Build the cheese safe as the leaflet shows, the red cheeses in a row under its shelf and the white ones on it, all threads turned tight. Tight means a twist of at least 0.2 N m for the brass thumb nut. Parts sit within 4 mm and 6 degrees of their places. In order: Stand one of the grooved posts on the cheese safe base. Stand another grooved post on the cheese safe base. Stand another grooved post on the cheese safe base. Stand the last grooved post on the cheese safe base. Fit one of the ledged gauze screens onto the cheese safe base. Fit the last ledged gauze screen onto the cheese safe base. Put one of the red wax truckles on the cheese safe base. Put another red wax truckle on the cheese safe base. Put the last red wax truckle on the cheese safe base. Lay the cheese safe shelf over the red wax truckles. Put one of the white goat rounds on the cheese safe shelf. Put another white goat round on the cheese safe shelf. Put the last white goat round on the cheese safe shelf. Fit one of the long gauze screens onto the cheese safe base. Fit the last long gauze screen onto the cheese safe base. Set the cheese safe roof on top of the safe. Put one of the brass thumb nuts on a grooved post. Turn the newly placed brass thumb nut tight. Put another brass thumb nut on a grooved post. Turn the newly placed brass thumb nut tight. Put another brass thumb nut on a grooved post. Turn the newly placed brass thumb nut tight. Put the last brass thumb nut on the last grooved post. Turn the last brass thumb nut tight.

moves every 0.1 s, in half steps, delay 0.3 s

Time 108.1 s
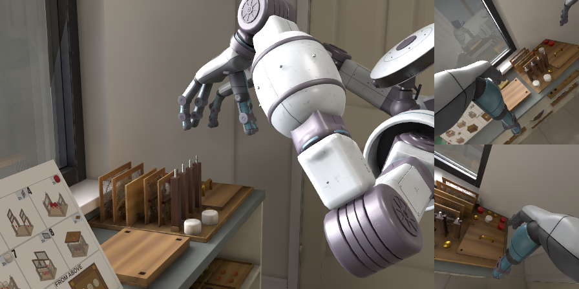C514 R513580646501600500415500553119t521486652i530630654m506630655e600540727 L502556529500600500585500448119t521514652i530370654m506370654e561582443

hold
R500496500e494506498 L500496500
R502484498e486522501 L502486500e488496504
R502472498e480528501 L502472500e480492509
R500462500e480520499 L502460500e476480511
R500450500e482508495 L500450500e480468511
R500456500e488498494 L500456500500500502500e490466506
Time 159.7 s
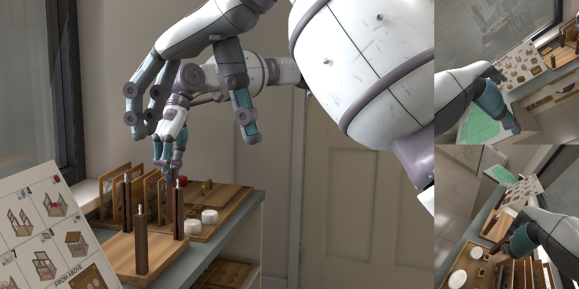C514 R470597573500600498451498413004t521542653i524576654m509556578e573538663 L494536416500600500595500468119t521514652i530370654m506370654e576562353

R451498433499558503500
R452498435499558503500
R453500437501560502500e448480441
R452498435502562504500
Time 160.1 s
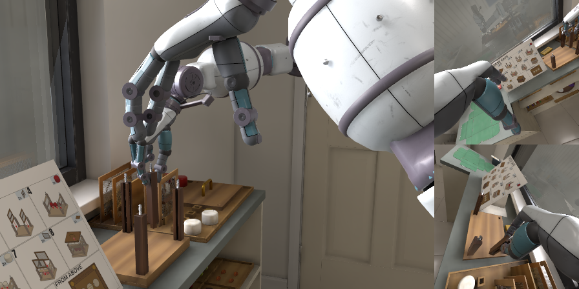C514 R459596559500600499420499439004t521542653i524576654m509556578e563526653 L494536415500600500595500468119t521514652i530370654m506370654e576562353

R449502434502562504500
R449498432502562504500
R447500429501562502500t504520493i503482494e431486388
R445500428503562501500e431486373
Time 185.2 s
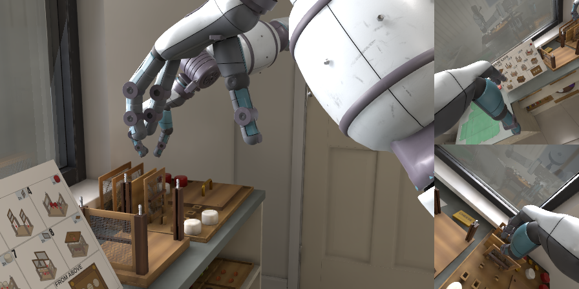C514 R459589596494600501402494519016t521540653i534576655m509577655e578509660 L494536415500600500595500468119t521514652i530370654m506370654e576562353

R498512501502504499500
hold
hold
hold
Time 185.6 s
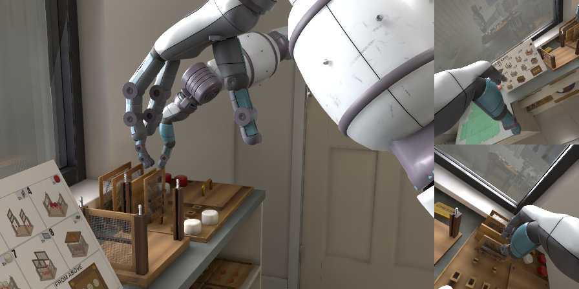C514 R459598603495600502405495532015t521540653i534576655m509576655e577513660 L494536415500600500595500468119t521514652i530370654m506370654e576562353

R500502500
hold
hold
R500514500e497500497
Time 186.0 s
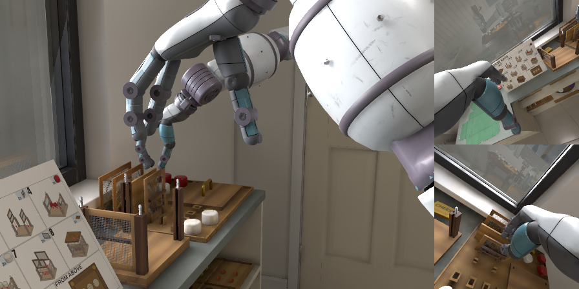C514 R459598602495600503406495533015t521540653i534576655m509576655e577513660 L494536415500600500595500468119t521514652i530370654m506370654e576562353

R500530500
R500540500
R500536500
R500522500
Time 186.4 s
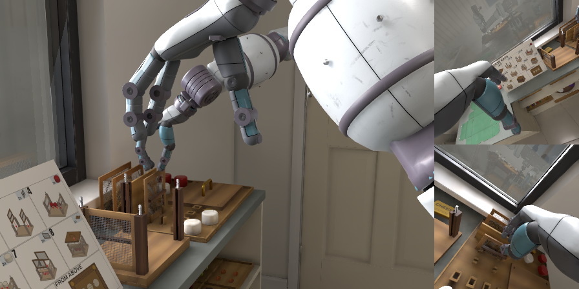C514 R459600602496600503406495533015t521540653i534576655m509576655e576513660 L494536415500600500595500468119t521514652i530370654m506370654e576562353

hold
hold
Rt500501500i500497500m500498500
Rt500504500i500494500m500495500
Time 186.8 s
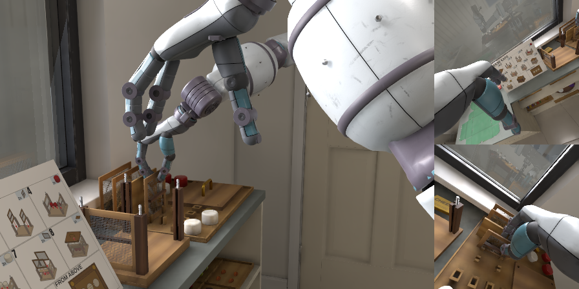C514 R459606602496600503406495533015t521540653i534576655m509576655e575516660 L494536415500600500595500468119t521514652i530370654m506370654e576562353

hold
Rt500504500i500494500m500495500
Rt500504500i500494500m500495500
Ri500494500m500495500
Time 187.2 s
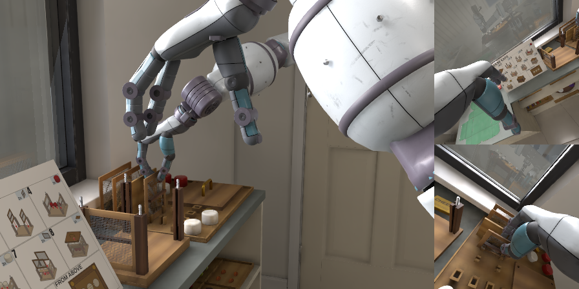C514 R459606602496600503406495533008t522543653i534571655m509572655e575516660 L494536415500600500595500468119t521514652i530370654m506370654e576562353

Rt500504500m500495499
Rt500503499i499497499m500499499
Rt501509497i498496498m500498498
Rt501514495i498494497m500496497
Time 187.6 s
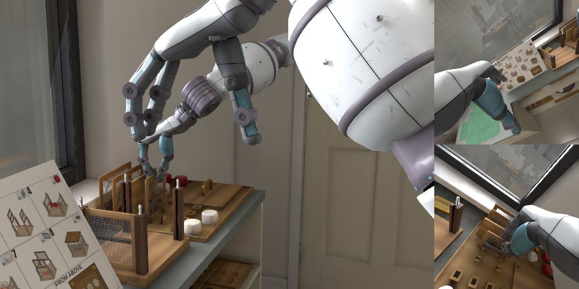C514 R459606602495600503406495533002t522545653i534567656m509567655e575516660 L494536415500600500595500468119t521514652i530370654m506370654e576562353

Ri498493497
R498500501t501513496i498492497m499494498
R498498501
R498492501
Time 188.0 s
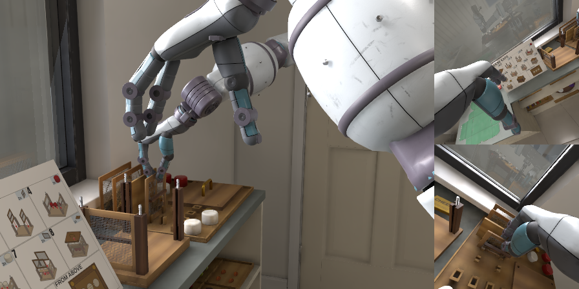C514 R459606602495600503406495533000t521547653i534566655m509567654e575516660 L494536415500600500595500468119t521514652i530370654m506370654e576562353

R500486500t502513496
R500484500
R500486500e500486496
Re500486496
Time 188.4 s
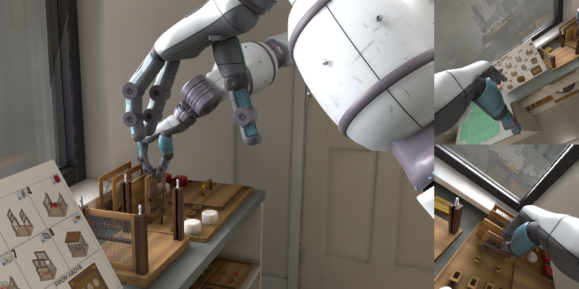C514 R459604602495600503406495533000t521547653i533566655m508566654e575516660 L494536415500600500595500468119t521514652i530370654m506370654e576562353

R500496500
hold
hold
hold
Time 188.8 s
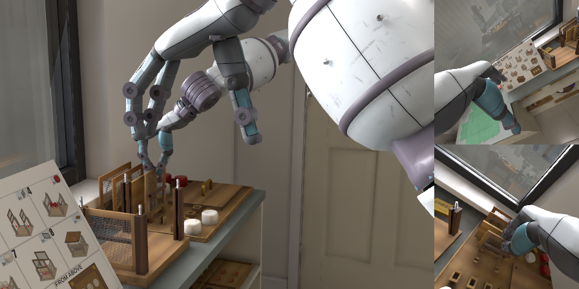C514 R459603603496600503406495533000t521547653i533566655m508566654e575514660 L494536415500600500595500468119t521514652i530370654m506370654e576562353

R500478500500504500500
R500452500500508500500
R499428498502522499500
R501416497501538497500e488450470
R501404491502550499500e477438453
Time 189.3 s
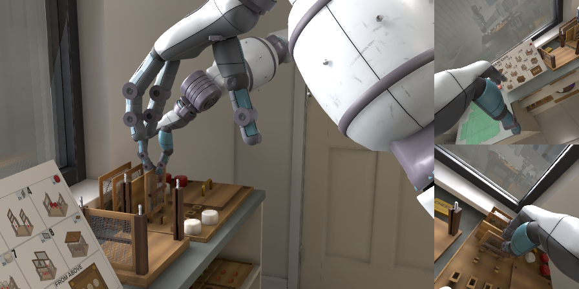C514 R459599603495600503406495534000t521547653i533566655m508566654e576512659 L494536415500600500595500468119t521514652i530370654m506370654e576562353

R499404487502558499500e470434441
R500410478502562499500e459440430
R499414472501564497500e454446424
R501422461501564497500e450450415
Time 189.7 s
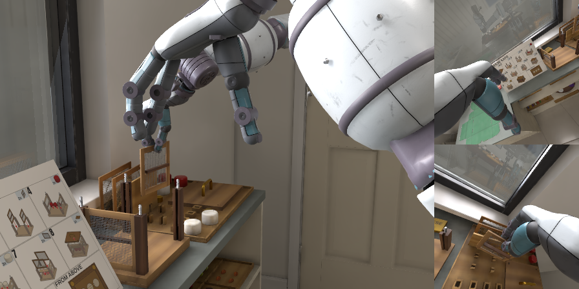C514 R459581602497600504420495560000t521547653i533566655m508566654e572500651 L494536415500600500595500468119t521514652i530370654m506370654e576562353

R501434450503562497500e444458404
R503450434504562498500e440470399
R502466421501564497500e435484395
R503484412501564497500e434498391
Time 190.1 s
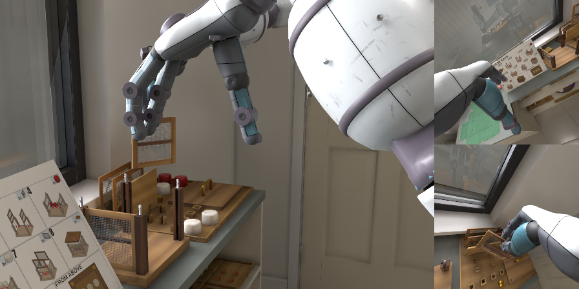C514 R460564595499600505456496589000t521547653i533566655m508566654e562490634 L494536415500600499595500468119t521514652i530370654m506370654e576562353

R503496406503562497500e433512389
R505508405503556497500e445504386
R504512410501550497500e457498390
R504520431499536498500e468506422
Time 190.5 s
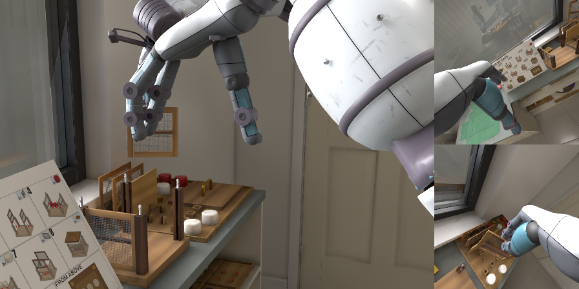C514 R460557581502600505495495600000t521547653i533566655m508566654e553488618 L494536415500600499595500468119t521514652i530370654m506370654e576562353

R502526458499522498500
R502520484500510500500
R501510497500504500500
hold
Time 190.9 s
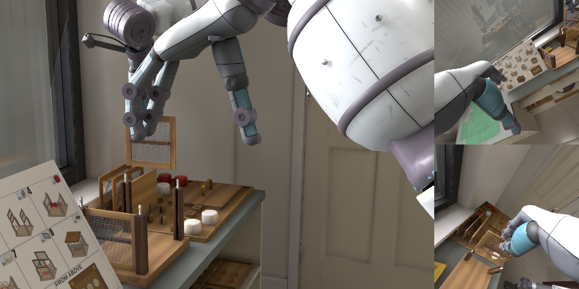C514 R462560561505600505531494595000t521547653i533566655m508566654e542490596 L494536415500600500595500468119t521514652i530370654m506370654e576562353

hold
hold
hold
R500508500
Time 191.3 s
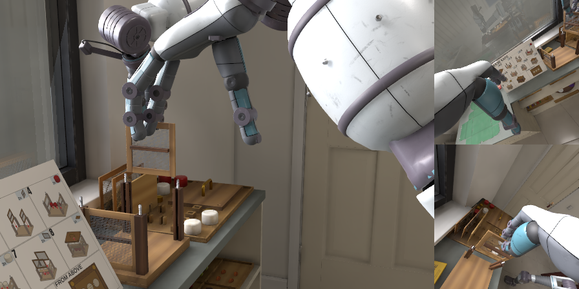C514 R462562561505600505534494594000t521547653i533566655m508566654e542491595 L494536416500600500595500468119t521514652i530370654m506370654e576562353

R500514500
R500518500501500497500
R500518500
R500518500500500500500
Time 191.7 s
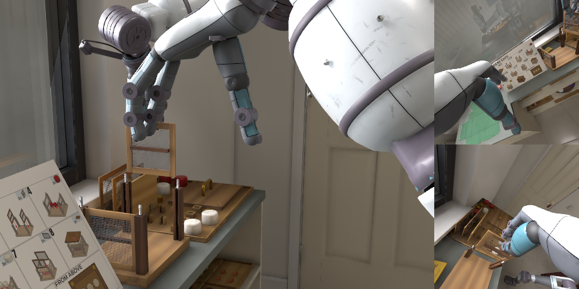C514 R462563560505600505534494594000t521547653i533566655m508566654e541492595 L494536415500600500595500468119t521514652i530370654m506370654e576562353

R500516500
R500510500
R500506500
hold
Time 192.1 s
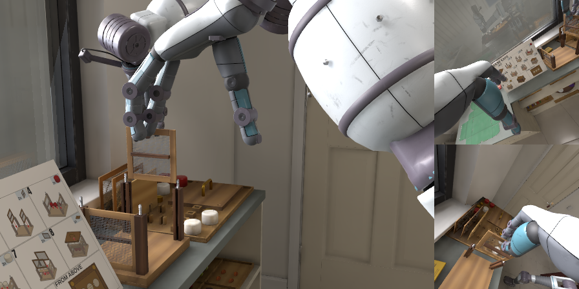C514 R462567560506600505534493594000t521547653i533566655m508566654e540494596 L494536415500600500595500468119t521514652i530370654m506370654e576562353

hold
hold
hold
hold
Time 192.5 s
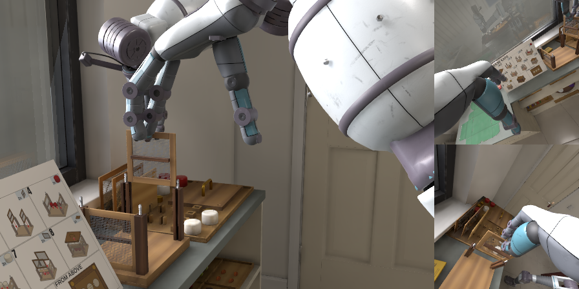C514 R462568560506600505534493594000t521547653i533566655m508566654e540494596 L494536415500600500595500468119t521514652i530370654m506370654e576562353

R498502501
hold
R500504500
R500506500501502502500
R500508500
R500506500500500500500
hold
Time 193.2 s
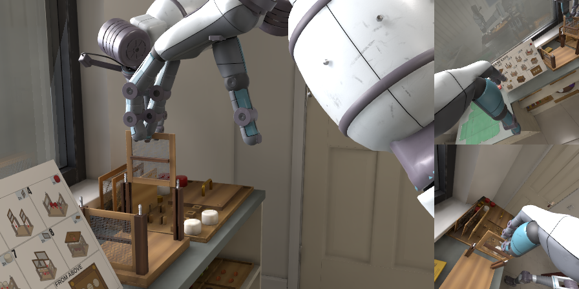C514 R462569560506600505534493594000t521547653i533566655m508566654e540495596 L494536415500600500595500468119t521514652i530370654m506370654e576562353

hold
hold
R500522500
R500546500e491518499
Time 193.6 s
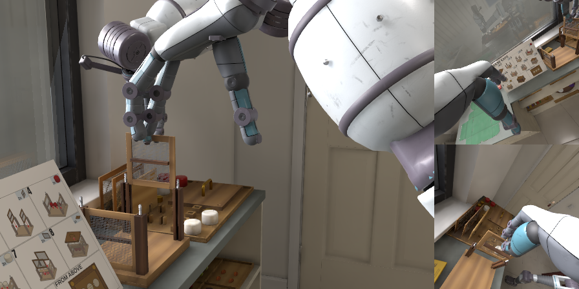C514 R462570560505600505535493594000t521547653i533566655m508566654e540495596 L494536415500600500595500468119t521514652i530370654m506370654e576562353

R500562500e489524500
R500562500e489524500
R500562500
R500560500500498500500
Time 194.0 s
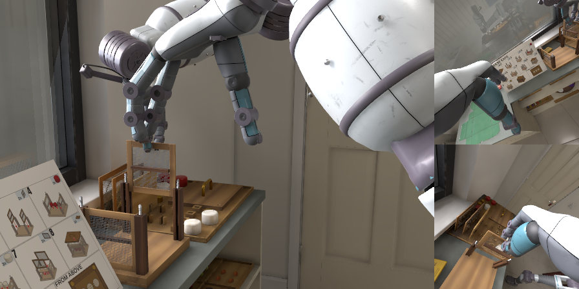C514 R462576560505600505535493593000t521547653i533566655m508566654e539497596 L494536415500600500595500468119t521514652i530370654m506370654e576562353

R500562500
R500560500
R500550500
R500536500e491516495
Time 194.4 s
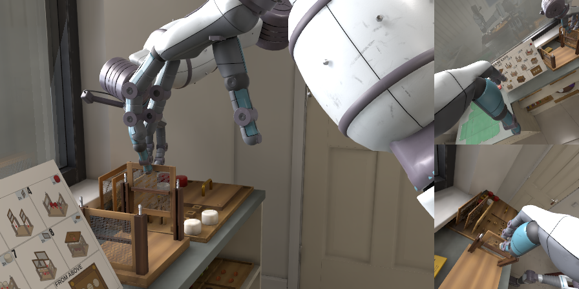C514 R462589560506600505534493594000t521547653i533566655m508566654e536503596 L494536415500600500595500468119t521514652i530370654m506370654e576562353

R500526500
R500520500t501510497i499495498m500496498
Rt500503499i500498499m500499499
Rt500499500i500501500m500501500
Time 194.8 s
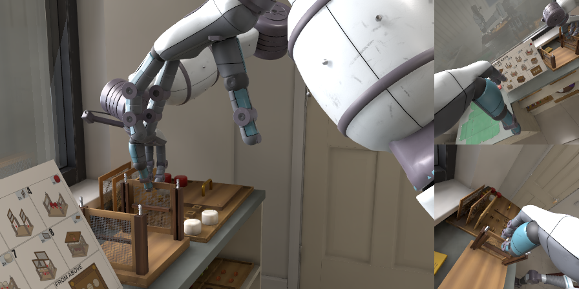C514 R462600560506600505534493594000t521547653i533566655m508566654e534510596 L494536415500600500595500468119t521514652i530370654m506370654e576562353

R500502500
Rt500499500i500501500m500501500
Rt500499500i500501500m500501500
Rt500497500i500503500m500503500
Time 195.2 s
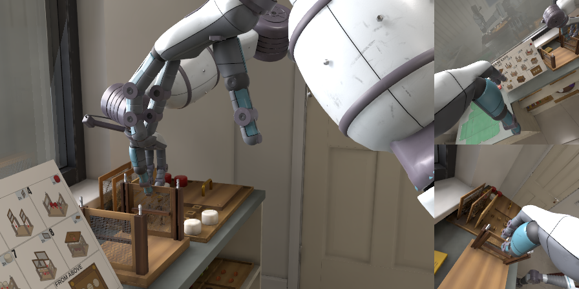C514 R462601560505600505534493594002t521545653i534567655m509568654e534510596 L494536415500600500595500468119t521514652i530370654m506370654e576562353

Rt500493500i500508500m500508500
Ri500509500
Rt501497500
Ri500503500
hold
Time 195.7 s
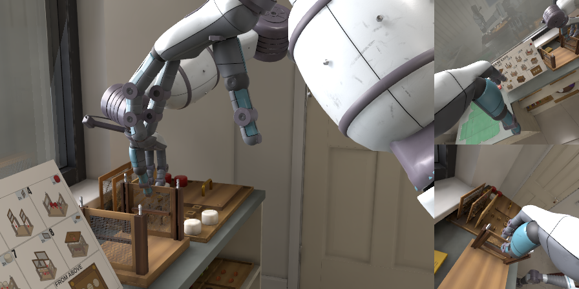C514 R462602560505600505534493594008t521542653i533570655m509571654e534511596 L494536415500600500595500468119t521514652i530370654m506370654e576562353

hold
hold
R500478500
R500456504500498500500t500499500i500501500m500502500
R502444527500488500500
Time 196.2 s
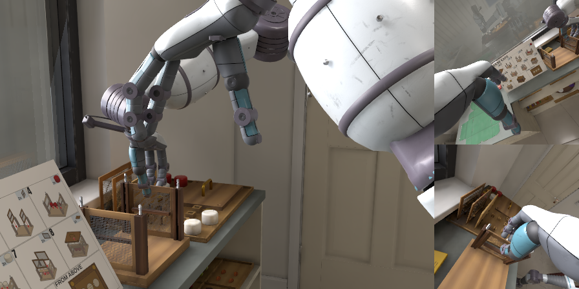C514 R462602560505600505534493594017t522539653i534577655m509576655e534511596 L494536415500600500595500468119t521514652i530370654m506370654e576562353

R507448555500474500500e537450554
R511460591499458503500t500498500i500502500m500502500e554442584
R513476616499446503500e569450612
R515488626497440503500t500497500i500503500m500503500e580464627
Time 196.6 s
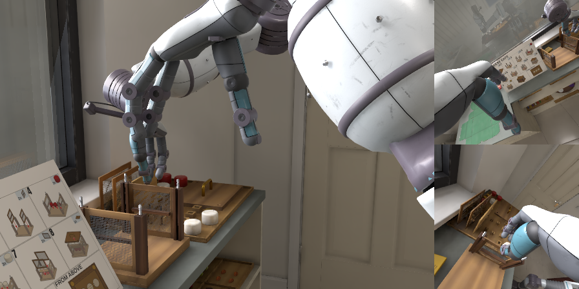C514 R462593564505600506528493596019t522538653i534578655m509578655e536506599 L494536415500600500595500468119t521514652i530370654m506370654e576562353

R513494622497436503500t500498500m500501500e590476632
R513496616497436503500t500497500i500503500m500503500e598488629
R513500611497436503500t500499500i500501500m500501500e603500625
R511498608498434505500t500497500i500503500m500504500e610512621
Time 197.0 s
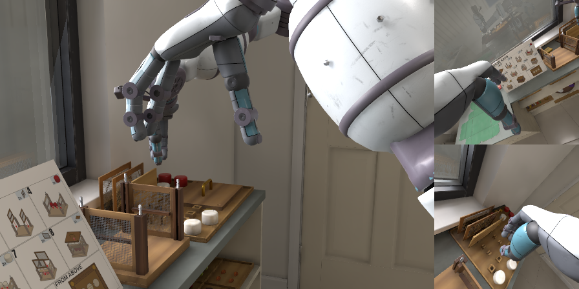C514 R464588591500600505482495598024t521536653i534580655m509580655e555495628 L494536415500600500595500468119t521514652i530370654m506370654e576562353

R511498608497434503500t500498500i500501500m500501500e614522616
R511502606494434502500t500496500i500504500m500504500e615536607
R508500605495436504500t500499500i500501500m500501500
R508502605495438504500t500497500i500504500m500503500e609572594
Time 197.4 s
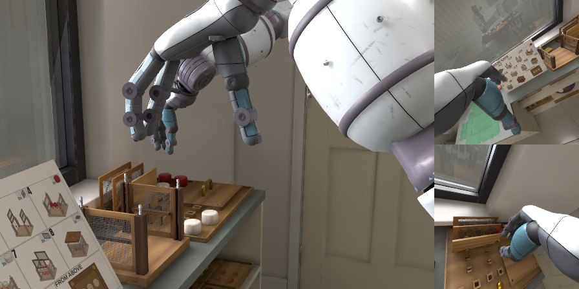C514 R466588612497600503443496582029t521534653i534583655m509583655e571495647 L494536415500600500595500468119t521514652i530370654m506370654e576562353

R507498601494438502500t500499500i500501500m500501500e596574577
R507504597496444500500t500496500i500503500m500503500
R505506587496450502500i500502500
R503508581496452502500
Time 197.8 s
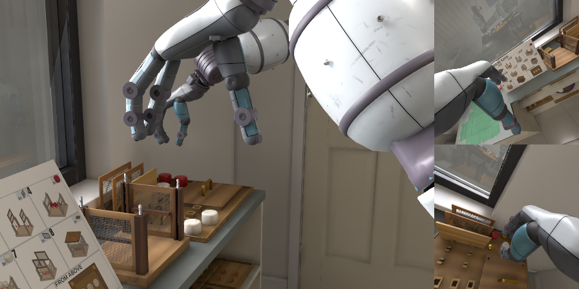C514 R469588636497600498409498541035t521531653i534586655m509586655e599509671 L494536415500600500595500468119t521514652i530370654m506370654e576562353

R502516579498454501500t500497500i500503500m500503500
R504522578497454499500e517570521
R506536578497454499500e505580517
R505554576497452499500t501498501i500502500m500502500
